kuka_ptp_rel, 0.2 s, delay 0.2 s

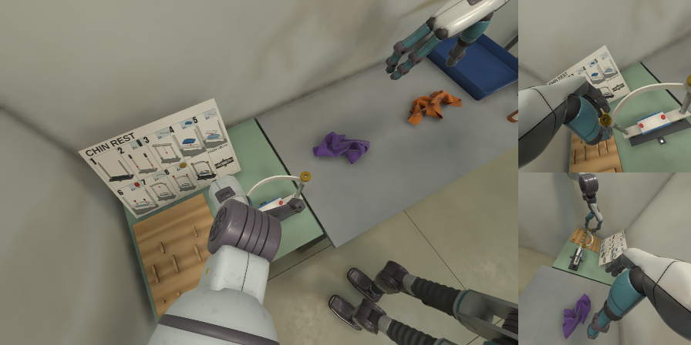R joints 87 82 -46 127 106 -72 -9, 514 -308 435, 0 0 -100, 59 81 0, 119, tips 21 -14 152, 30 130 154, 6 130 155. L joints 128 60 -115 122 65 -55 56, 651 203 267, -6 1 -100, -96 27 6, 30, tips 20 -33 153, 34 -83 155, 9 -83 154. Torso joints 503. Base. Camera 501 276 837, 28 -29 -91, -75 -66 -2

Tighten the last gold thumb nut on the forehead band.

R: PTP_REL {A1 -0.62, A2 0.12, A3 -1.07, A4 0.08, A5 -0.41, A6 0.75, A7 -0.23}
L: PTP_REL {A1 0.39, A2 1.20, A3 0.87, A4 1.20, A5 1.21, A6 -1.55, A7 -0.61}
L: GRIP(38.9)
L: SET_thumb({thumb_x -0.2, thumb_y 1.0, thumb_z 0.1})
L: SET_middle({middle_x 0.1, middle_y -1.2, middle_z 0.0})
SET_torso({t1 5.4})
